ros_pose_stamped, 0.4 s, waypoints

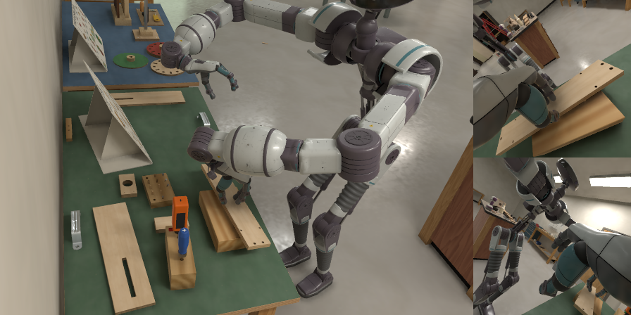R 454 -329 1035, -39 51 -77, -44 63 64, 96, tips 21 0 153, 29 117 155, 6 117 154. L 670 133 906, 2 -2 -100, 98 -21 3, 26, tips 21 -34 153, 29 -80 154, 6 -80 154. Base. Camera 1323 1001 1888, -48 -64 -60, -85 51 13
right_pose: {position: {x: 0.4544, y: -0.3288, z: 1.0354}, orientation: {x: 0.285, y: -0.896, z: -0.319, w: 0.116}}
right_gripper: {position: 0.0964}
right_thumb: {thumb_x: 0.0213, thumb_y: -0.0002, thumb_z: 0.1530}
right_index: {index_x: 0.0295, index_y: 0.1166, index_z: 0.1548}
right_middle: {middle_x: 0.0060, middle_y: 0.1167, middle_z: 0.1541}
left_pose: {position: {x: 0.6695, y: 0.1334, z: 0.9057}, orientation: {x: 0.777, y: 0.629, z: 0.002, w: 0.014}}
left_gripper: {position: 0.0262}
left_thumb: {thumb_x: 0.0213, thumb_y: -0.0336, thumb_z: 0.1528}
left_index: {index_x: 0.0294, index_y: -0.0803, index_z: 0.1545}
left_middle: {middle_x: 0.0056, middle_y: -0.0802, middle_z: 0.1544}
base: {forward: 0.0000, left: 0.0000, turn_left: 0.000}

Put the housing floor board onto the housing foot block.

right_pose: {position: {x: 0.4543, y: -0.3287, z: 1.0355}, orientation: {x: 0.285, y: -0.896, z: -0.319, w: 0.116}}
right_gripper: {position: 0.0968}
right_thumb: {thumb_x: 0.0215, thumb_y: -0.0006, thumb_z: 0.1531}
right_index: {index_x: 0.0294, index_y: 0.1169, index_z: 0.1547}
left_pose: {position: {x: 0.6574, y: 0.1242, z: 0.9058}, orientation: {x: 0.762, y: 0.646, z: 0.023, w: 0.032}}
left_gripper: {position: 0.0573}
left_thumb: {thumb_x: 0.0212, thumb_y: -0.0173, thumb_z: 0.1528}
left_index: {index_x: 0.0294, index_y: -0.0984, index_z: 0.1545}
left_middle: {middle_x: 0.0056, middle_y: -0.0986, middle_z: 0.1544}
base: {forward: -0.0002, left: 0.0000, turn_left: 0.000}
